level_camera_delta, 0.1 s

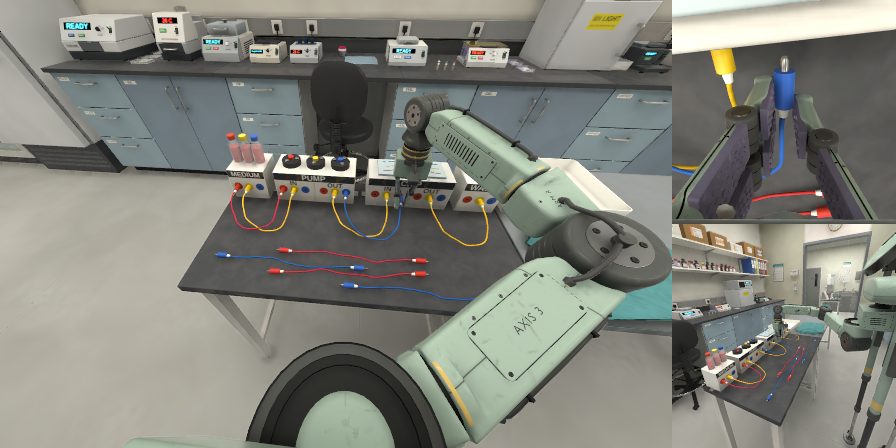R 192 435 497, 0 100 0, 98 -1 -20, 12. Base. Head 5 47. Camera 510, 0 73 68, 100 0 0

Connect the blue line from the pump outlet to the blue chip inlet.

R498510508501489500488 B500500500
